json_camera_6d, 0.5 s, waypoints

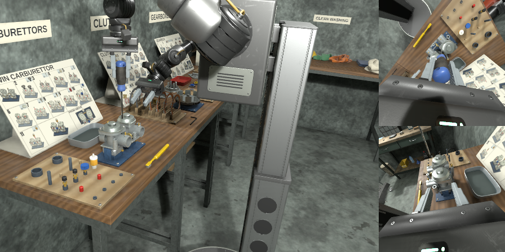R -199 -98 1251, -36 70 -61, -93 -20 32, 48. L -225 -172 1028, -5 93 36, -98 2 -19, 33. Base. Camera 1428, 6 -92 -40
{"right": {"position": [-0.199, -0.098, 1.251], "rotation": [-0.102, -0.682, -0.724, -0.928, -0.198, 0.316], "gripper": 0.048}, "left": {"position": [-0.225, -0.172, 1.028], "rotation": [0.184, 0.363, -0.913, -0.981, 0.017, -0.191], "gripper": 0.033}, "base": [0.000, 0.000, 0.000]}

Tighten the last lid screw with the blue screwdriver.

{"right": {"position": [-0.199, -0.098, 1.251], "rotation": [-0.102, -0.682, -0.724, -0.928, -0.197, 0.317], "gripper": 0.048}, "left": {"position": [-0.249, -0.172, 1.019], "rotation": [0.963, 0.123, -0.240, -0.269, 0.370, -0.889], "gripper": 0.000}, "base": [0.000, 0.000, 0.000]}
